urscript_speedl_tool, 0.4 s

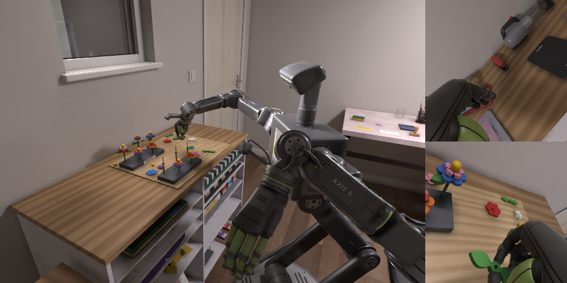R -174 533 1268, 0 100 2, -43 -2 90, 3, tips 18 33 107, 19 59 108, 6 44 67, -10 42 60, -21 41 54. L 76 400 381, 0 100 0, 70 0 71, 96, tips 15 12 123, 21 -106 124, 4 -106 125, -13 -107 122, -28 -104 102. Base. Camera 637, 0 40 92, 100 -1 0

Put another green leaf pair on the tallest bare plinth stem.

speedl(in_tool([0.083, -0.170, -0.078, -0.04, 0.02, -0.69]), a=5) # right
rq_move(253) # right
set_thumb([0.000, 0.000, 0.000]) # right
set_index([0.000, 0.000, 0.000]) # right
set_middle([0.000, 0.000, 0.000]) # right
set_ring([0.000, 0.000, 0.000]) # right
set_little([0.000, 0.000, 0.000]) # right
speedl(in_tool([0.000, 0.000, 0.000, 0.00, 0.00, 0.00]), a=5) # left
rq_move(0) # left
set_thumb([0.000, 0.000, 0.000]) # left
set_index([0.000, 0.000, 0.000]) # left
set_middle([0.000, 0.000, 0.000]) # left
set_ring([0.000, 0.000, 0.000]) # left
set_little([0.000, 0.000, 0.000]) # left
set_base([0.000, 0.000, 0.000])
